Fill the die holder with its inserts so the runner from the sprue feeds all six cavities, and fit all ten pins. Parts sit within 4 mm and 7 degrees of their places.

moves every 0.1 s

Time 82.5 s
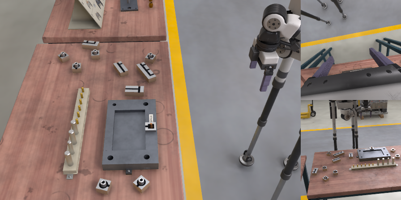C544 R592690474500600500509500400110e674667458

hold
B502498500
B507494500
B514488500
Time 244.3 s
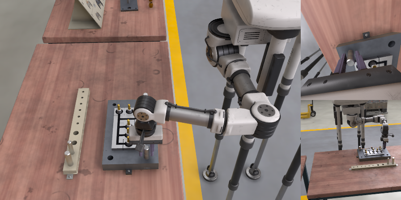C544 R498748435500600499400500495028e588694430

R500478500
R497457501e496476500
R477455503e475474497
R454469505e453482495
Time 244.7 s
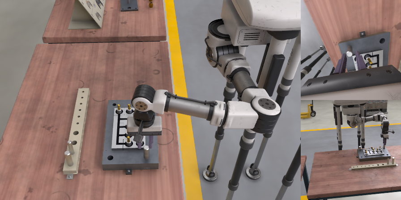C544 R494735436500600499400500495028e584687429

R437485506e437489496
R432496507e432493501
R430500508e432497506
R429501508e431498512
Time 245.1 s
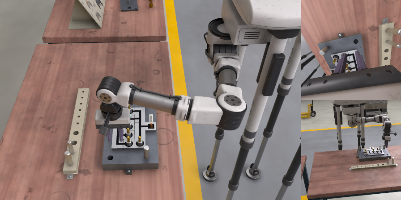C544 R468731438501600500400501495028e557683429

R429502507e431497518
R430503507e434499523
R437505506e442503525
R447508505e451504525
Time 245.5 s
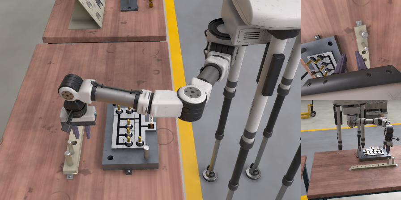C544 R440732441501600500400501495028e529683438

R463512503e467506519
R477513501e481506512
R490509499
R496504499
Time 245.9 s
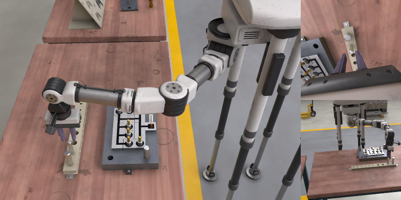C544 R429736442501600499400501495028e519685443

hold
hold
R500509500
R500518500
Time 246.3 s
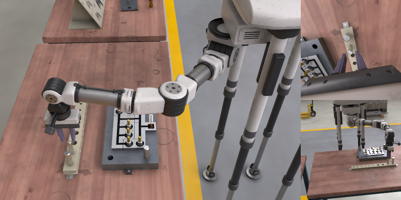C544 R428736442500600499400500495028e519686443

R500525500
R500526500
R500521500
R500514500500500500472
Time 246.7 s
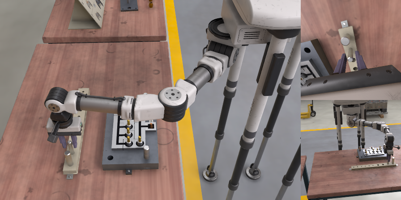C544 R428747442501600499400501495028e519691443

R500507500
R500504500
hold
hold
